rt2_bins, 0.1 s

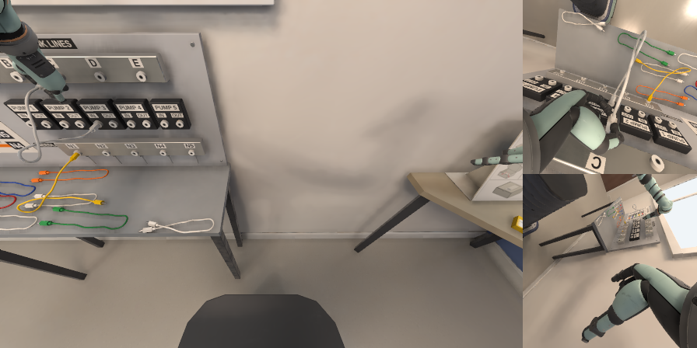R 343 -443 1155, 45 -12 -88, 26 97 0, 60, tips 13 -11 103, 13 89 104, 5 36 63. L 545 498 1208, 45 77 -45, 0 50 87, 4, tips 17 -27 90, 19 -49 92, 5 -38 52. Base. Head 0 43. Camera 132 0 1380, 65 0 -76, 0 -100 0

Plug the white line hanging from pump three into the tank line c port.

0 128 128 128 128 128 128 63 128 128 128 128 128 128 128 128 128 131 126 131 128 128 128 255 128 128 128 128 128 128 128 128 128 128 128 128 128 128
